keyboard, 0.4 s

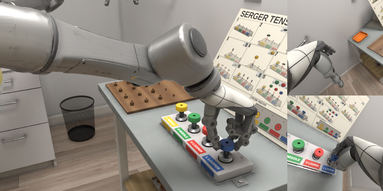R 155 337 501, -1 100 0, 98 1 20, 18, tips 16 34 134, 26 65 135, 7 71 136, -11 44 64. L -97 135 1251, 0 100 0, -97 0 -24, 104, tips 9 10 133, 25 -112 135, 6 -113 135, -11 -113 131. Base. Camera 1222, -2 41 91, 100 4 0

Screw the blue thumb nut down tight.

R> d1 r1 w1 e13 x17 thumb 0 1 -1 index 0 1 1 middle 0 -2 -1 ring 0 0 -2 L> f1 w1
